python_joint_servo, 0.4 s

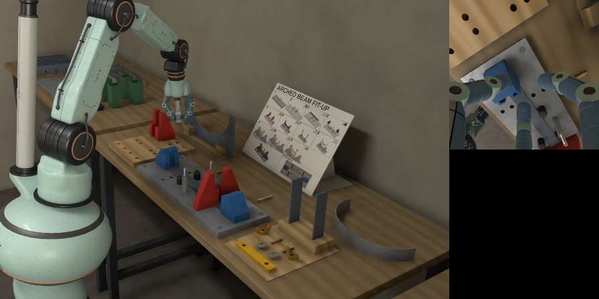R joints -24 16 101 -5 51 88, 449 198 1045, 9 2 -100, 48 -88 2, 36, tips 0 -26 146, 22 13 147, -22 12 147. Torso joints 282. Base. Camera -456 -1352 1706, 53 75 -40, 82 -57 4
arm.servo_j([-0.427, 0.284, 1.764, -0.092, 0.885, 1.542])
arm.gripper.move(0.036)
arm.move_thumb(0.000, -0.026, 0.146)
arm.move_index(0.022, 0.013, 0.147)
arm.move_middle(-0.022, 0.012, 0.147)
torso.move(0.282)
base.move(0.000, 0.000, 0.000)

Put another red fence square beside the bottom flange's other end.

arm.servo_j([-0.553, 0.469, 1.454, -0.022, 1.018, 1.033])
arm.gripper.move(0.035)
arm.move_thumb(0.000, -0.025, 0.146)
